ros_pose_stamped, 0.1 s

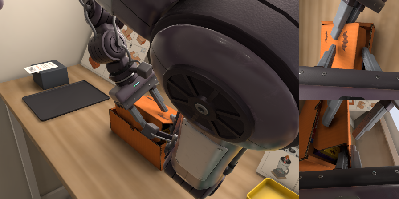R 447 -134 106, 50 83 -23, 40 2 92, 6. L 412 -98 117, 40 -29 -87, -91 -3 -41, 57. Base. Camera 38 -542 471, 56 69 -47, 78 -63 0
right_pose: {position: {x: 0.4471, y: -0.1343, z: 0.1058}, orientation: {x: 0.334, y: 0.710, z: 0.616, w: 0.065}}
right_gripper: {position: 0.0062}
left_pose: {position: {x: 0.4123, y: -0.0978, z: 0.1167}, orientation: {x: -0.670, y: 0.696, z: -0.253, w: 0.044}}
left_gripper: {position: 0.0567}
base: {forward: 0.0000, left: 0.0000, turn_left: 0.000}

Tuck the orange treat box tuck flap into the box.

right_pose: {position: {x: 0.4427, y: -0.1337, z: 0.1006}, orientation: {x: 0.319, y: 0.707, z: 0.627, w: 0.075}}
right_gripper: {position: 0.0003}
left_pose: {position: {x: 0.4108, y: -0.0976, z: 0.1121}, orientation: {x: -0.678, y: 0.694, z: -0.241, w: 0.031}}
left_gripper: {position: 0.0561}
base: {forward: 0.0000, left: 0.0001, turn_left: 0.000}
